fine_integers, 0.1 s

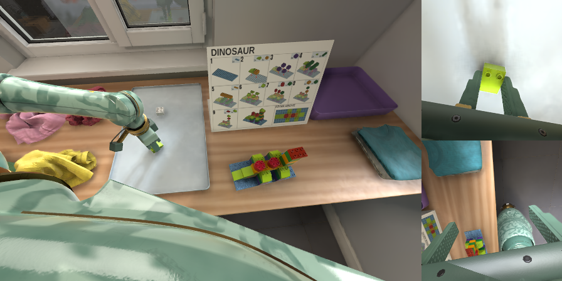R 417 -488 356, 0 0 -100, -85 -53 0, 110. L 341 305 27, 0 -1 -100, 43 90 -1, 31. Base. Camera 175 20 508, 46 15 -87, 31 -95 0
41684,-48785,35605,27484,-15166,40,11000,34080,30491,2703,6962,30574,-164,3056,0,0,0

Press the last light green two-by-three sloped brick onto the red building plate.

41693,-48794,35597,27484,-15165,41,11000,34116,30486,2663,6960,30561,-154,2055,4,2,-4
